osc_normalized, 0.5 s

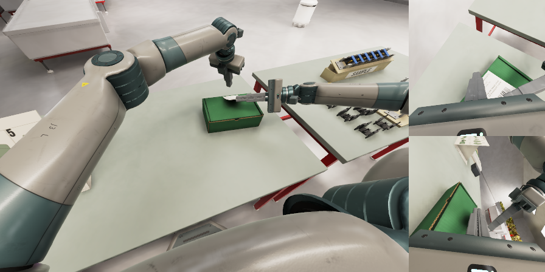R 576 -337 139, 49 84 -25, 57 -9 82, 0. L 683 -338 148, 28 -34 -90, -77 -64 0, 0. Base. Camera 126 -30 550, 58 -19 -79, -32 -95 0

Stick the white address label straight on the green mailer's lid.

[-0.069, 0.014, -0.158, 0.000, 0.000, 0.000, 1.00, -0.156, -0.010, -0.226, 0.000, 0.000, 0.000, 0.99, 0.000, 0.000, 0.000]
